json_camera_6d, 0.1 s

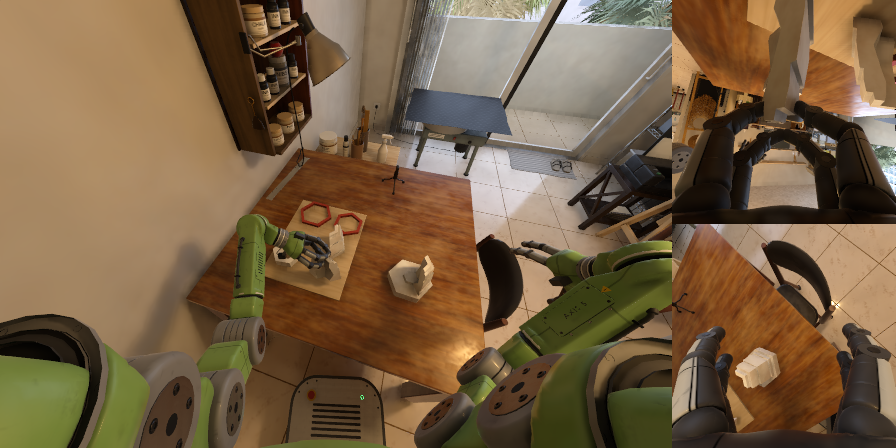R 531 126 586, 17 21 96, 45 85 -27, 126, tips 18 -74 147, 18 74 147, -18 74 147, -18 -74 147. L -40 109 776, 82 39 42, -3 -70 71, 20, tips 19 17 145, 18 -20 146, -18 -5 145, -18 4 145. Base. Camera 862, 0 -63 -78
{"right": {"position": [0.531, 0.126, 0.586], "rotation": [0.877, -0.479, -0.047, 0.451, 0.851, -0.269], "gripper": 0.126, "thumb": [0.018, -0.074, 0.147], "index": [0.018, 0.074, 0.147], "middle": [-0.018, 0.074, 0.147], "ring": [-0.018, -0.074, 0.147]}, "left": {"position": [-0.040, 0.109, 0.776], "rotation": [-0.570, 0.598, 0.564, -0.031, -0.701, 0.712], "gripper": 0.020, "thumb": [0.019, 0.017, 0.145], "index": [0.018, -0.020, 0.146], "middle": [-0.018, -0.005, 0.145], "ring": [-0.018, 0.004, 0.145]}, "base": [0.000, 0.000, 0.000]}

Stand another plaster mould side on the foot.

{"right": {"position": [0.532, 0.126, 0.586], "rotation": [0.876, -0.479, -0.047, 0.451, 0.851, -0.269], "gripper": 0.126, "thumb": [0.018, -0.074, 0.147], "index": [0.018, 0.074, 0.147], "middle": [-0.018, 0.074, 0.147], "ring": [-0.018, -0.074, 0.147]}, "left": {"position": [-0.035, 0.105, 0.777], "rotation": [-0.569, 0.602, 0.560, -0.040, -0.700, 0.713], "gripper": 0.005, "thumb": [0.019, -0.015, 0.127], "index": [0.018, 0.025, 0.117], "middle": [-0.018, 0.036, 0.113], "ring": [-0.018, -0.037, 0.111]}, "base": [0.000, 0.000, 0.000]}
